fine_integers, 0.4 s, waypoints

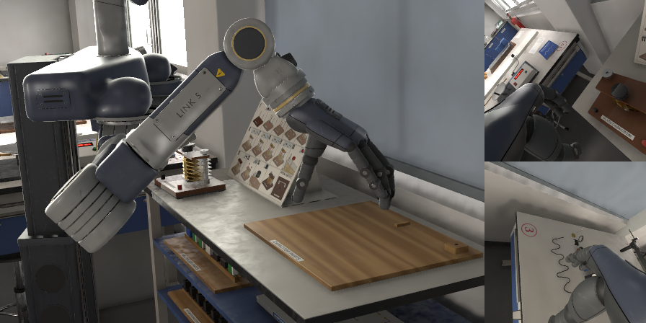R 401 -490 360, 0 0 -100, 97 -26 0, 96, tips 15 -12 123, 21 106 124, 4 106 125, -13 107 122, -28 104 102. L -7 811 232, -1 -1 -100, 1 -100 1, 50, tips 15 -14 125, 23 -79 126, 6 -79 125, -10 -40 66, -21 -39 60. Base. Camera 266 -1450 651, 0 97 -24, 100 -2 -5
40077,-48994,35975,24902,19123,-48,9600,1497,-1207,12306,2110,10567,12423,396,10634,12532,-1253,10670,12162,-2813,10437,10222,-653,81138,23223,31345,114,-89,5022,1506,-1375,12458,2341,-7881,12553,617,-7913,12516,-982,-4014,6589,-2140,-3869,5994,0,0,0

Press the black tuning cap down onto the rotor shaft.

40066,-48989,35982,24906,19125,-52,9600,1492,-1200,12307,2112,10562,12425,393,10631,12533,-1256,10666,12164,-2815,10434,10224,722,82334,21316,31002,-4607,-44,3803,1550,-2412,12353,2340,-7253,12493,616,-7297,12455,-984,-4012,6484,-2129,-3915,5896,-9,25,0
